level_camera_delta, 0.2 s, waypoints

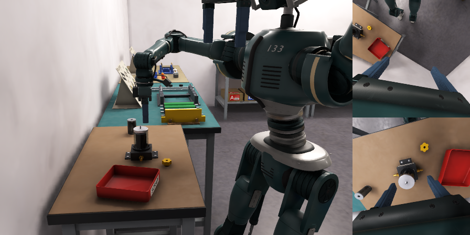R -117 351 1091, -1 100 1, 10 1 -100, 82. L 99 40 655, 0 100 0, 42 0 -91, 110. Base. Camera 527, 0 31 95, 100 0 0

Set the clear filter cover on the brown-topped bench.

R479524519501500500500 L500500500 B500500500
